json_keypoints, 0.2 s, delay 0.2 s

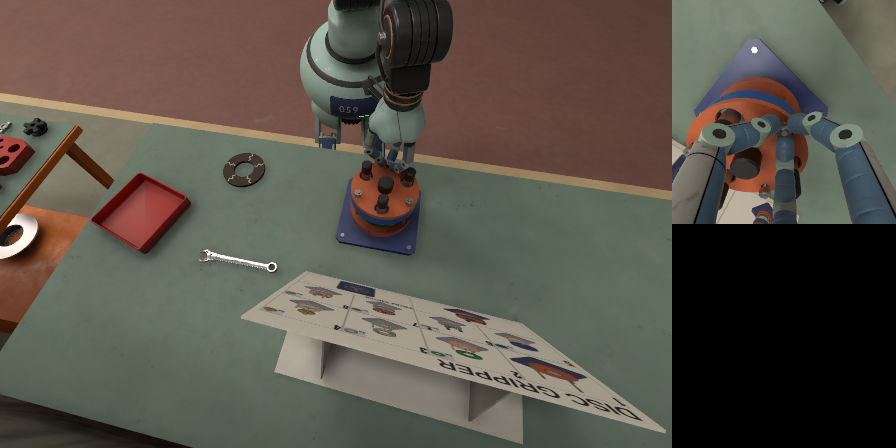R 398 52 122, 0 0 -100, -3 100 0, 9, tips 0 -12 146, 11 6 147, -11 7 146. Base. Camera 806 -47 614, -48 -2 -88, 1 100 -2
{"arm": {"points": [398.1, 52.3, 241.7, 398.3, 37.5, 121.7, 397.2, 66.7, 121.7], "thumb": [0.0, -12.3, 146.4], "index": [11.0, 5.9, 146.7], "middle": [-10.8, 7.5, 146.3]}, "base": [0.0, 0.0, 0.000]}

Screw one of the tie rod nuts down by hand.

{"arm": {"points": [399.3, 51.4, 241.7, 391.4, 44.9, 121.8, 406.0, 58.5, 121.7], "thumb": [0.0, -7.6, 144.3], "index": [2.8, 3.8, 142.8], "middle": [-5.7, 1.5, 143.3]}, "base": [0.2, -0.1, 0.000]}
